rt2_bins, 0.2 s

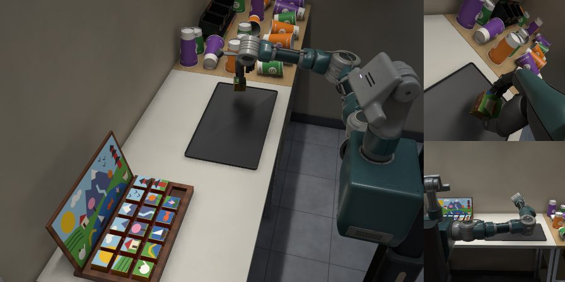R 490 -567 122, 0 -2 -100, 28 -96 2, 42, tips 15 18 124, 23 75 125, 7 75 125, -10 40 60, -21 40 55. Base. Camera 236 817 1032, 19 -73 -66, -97 -26 0

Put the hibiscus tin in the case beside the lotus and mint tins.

0 136 180 128 125 129 197 184 128 128 128 128 128 128 128 128 128 128 128 127 128 128 127 128 128 128
